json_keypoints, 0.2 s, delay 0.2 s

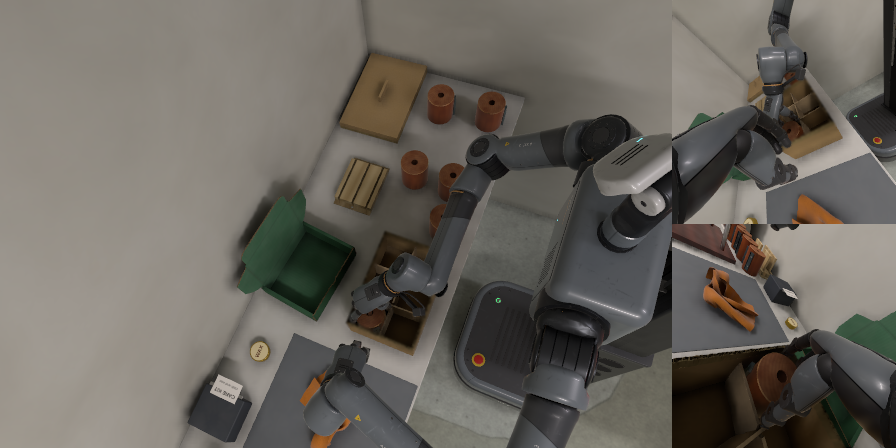R 477 210 103, 6 4 -100, 77 63 7, 56, tips 17 -3 124, 28 94 125, 6 45 63, -14 43 56. L 428 365 244, 0 -1 -100, -17 99 -1, 26, tips 16 -25 124, 25 -68 125, 6 -68 125, -13 -40 67. Base. Camera 256 445 1468, 27 -29 -92, -91 -39 -14
{"right": {"points": [470.2, 204.5, 222.2, 447.8, 185.5, 99.8, 507.0, 233.6, 105.4], "thumb": [16.8, -3.5, 124.4], "index": [27.9, 93.8, 125.4], "middle": [5.6, 45.1, 63.2], "ring": [-13.6, 42.8, 56.4]}, "left": {"points": [428.1, 365.4, 363.7, 424.1, 387.5, 243.6, 431.9, 341.8, 243.9], "thumb": [16.3, -25.1, 124.0], "index": [25.4, -68.1, 124.6], "middle": [5.6, -67.9, 124.6], "ring": [-13.1, -40.2, 66.6]}, "base": [0.0, 0.0, 0.000]}

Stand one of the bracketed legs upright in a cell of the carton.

{"right": {"points": [469.6, 204.3, 222.8, 448.4, 186.3, 100.3, 505.5, 232.8, 105.8], "thumb": [16.7, -1.9, 124.8], "index": [27.7, 92.9, 126.3], "middle": [5.6, 45.2, 63.1], "ring": [-13.5, 42.9, 56.3]}, "left": {"points": [427.9, 365.0, 364.1, 423.9, 387.2, 243.9, 431.7, 341.4, 244.2], "thumb": [16.5, -25.2, 124.0], "index": [25.3, -68.2, 124.5], "middle": [5.6, -68.0, 124.6], "ring": [-13.2, -40.2, 66.7]}}
